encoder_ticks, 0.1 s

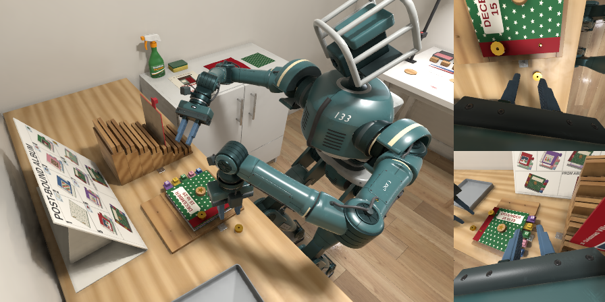R joints 62 64 -47 120 -107 58 18, 516 -198 143, 67 47 -58, 57 -82 0, 28. L joints 92 21 -78 81 -90 102 -40, 508 77 81, -1 0 -100, -98 18 1, 36. Torso joints 258. Base. Camera 774 486 749, -39 -63 -67, -86 51 2
2759,2781,1511,3419,828,2711,2253,28,3092,2288,1155,2972,1026,3212,1593,36,258,0,0,2048

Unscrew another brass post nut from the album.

2758,2781,1511,3419,829,2710,2252,28,3096,2248,1150,2907,1019,3208,1257,36,258,0,0,2048
